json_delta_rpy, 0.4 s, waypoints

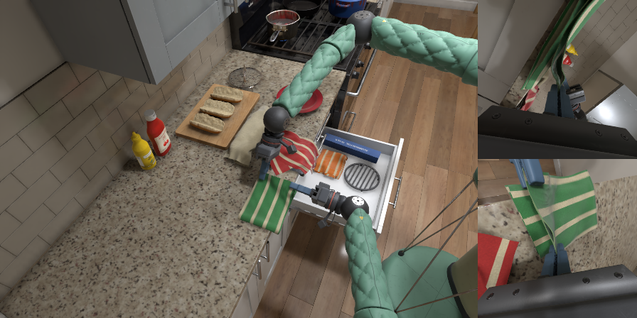R 832 -141 480, 22 48 -85, 35 77 53, 3. L 726 -99 477, 91 -40 3, 15 40 91, 3. Base. Camera 796 518 1366, 11 -64 -76, -99 -7 -8

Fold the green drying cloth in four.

{"right": {"position": {"x": 0.2, "y": 1.4, "z": 0.1}, "grip": 0.00}, "left": {"position": {"x": 0.5, "y": 1.8, "z": -0.1}, "rotation": {"roll": 0.0, "pitch": 0.1, "yaw": 0.0}, "grip": 0.00}}
